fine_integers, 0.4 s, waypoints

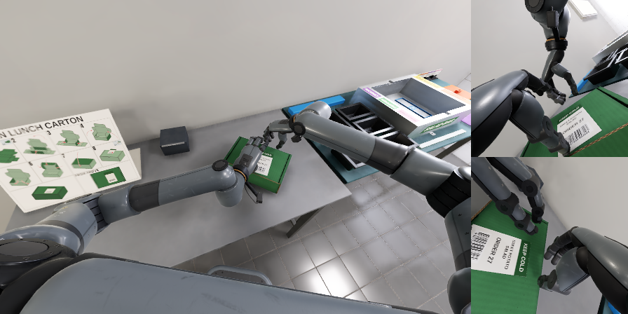R 631 -80 912, 1 0 -100, 56 83 1, 31, tips 17 23 124, 26 71 125, 6 71 125, -15 72 121. L 534 -19 933, 65 -21 -73, -69 23 -68, 96, tips 17 11 122, 29 -101 125, 6 -105 124, -18 -105 121. Base. Head 8 52. Camera 125 10 1445, 61 9 -79, 14 -99 0
63058,-8011,91194,9147,29991,53,3132,1703,2319,12385,2570,7087,12455,560,7115,12480,-1480,7164,12070,53427,-1933,93282,-15096,20891,-8273,9600,1662,1124,12214,2855,-10109,12509,560,-10486,12436,-1778,-10478,12133,0,0,0,1408,9091

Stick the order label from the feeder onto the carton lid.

63051,-7999,91196,9146,29990,52,3143,1710,2283,12390,2561,7081,12522,560,7060,12434,-1531,7234,12072,53558,-2009,92920,-15096,20886,-8278,9600,1684,1082,12292,2862,-10470,12370,560,-10507,12433,-1742,-10479,12136,2,0,0,1412,9090
